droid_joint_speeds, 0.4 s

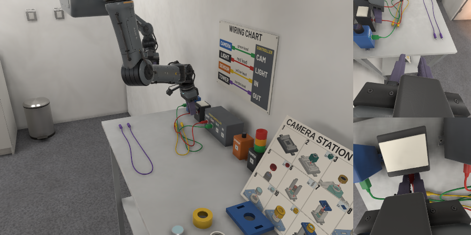R joints 4 8 -37 81 -3 -71 44, 419 -78 54, 20 -2 -98, -7 -100 0, 12. L joints 52 58 -95 88 -44 37 7, 331 216 182, -26 -78 -57, -95 31 0, 30. Torso joints 693. Base. Camera -268 -1335 685, 39 82 -42, 90 -44 -1

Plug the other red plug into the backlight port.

[0.03, -0.02, 0.03, -0.04, -0.02, 0.00, -0.01, 1.00, 0.00, 0.00, 0.00, 0.00, 0.00, 0.00, 0.00, 0.68, 0.000, 0.000, 0.000, 0.000]
